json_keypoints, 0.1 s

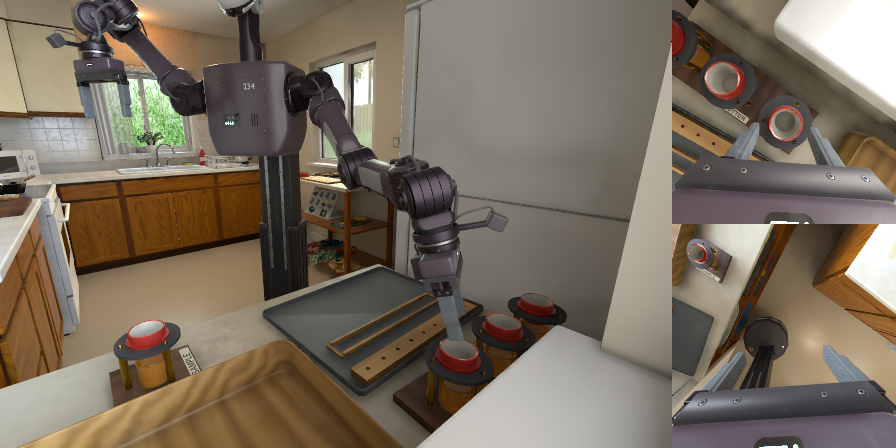R 374 -238 514, 0 0 -100, 0 -100 0, 110. L 561 613 169, 5 29 -96, 99 -13 1, 70. Base. Camera 1059 557 452, -93 -27 -26, -27 96 -1
{"right": {"points": [374.5, -237.6, 633.8, 374.3, -172.8, 513.7, 374.2, -302.8, 513.9]}, "left": {"points": [555.2, 578.2, 283.6, 605.3, 606.7, 169.2, 516.4, 618.8, 168.5]}, "base": [0.0, 0.0, 0.000]}

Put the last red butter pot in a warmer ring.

{"right": {"points": [374.4, -237.7, 633.8, 374.4, -172.8, 513.8, 374.3, -302.8, 513.9]}, "left": {"points": [544.4, 563.6, 297.2, 594.4, 592.3, 182.7, 505.5, 604.2, 182.1]}, "base": [-0.1, 0.0, 0.000]}
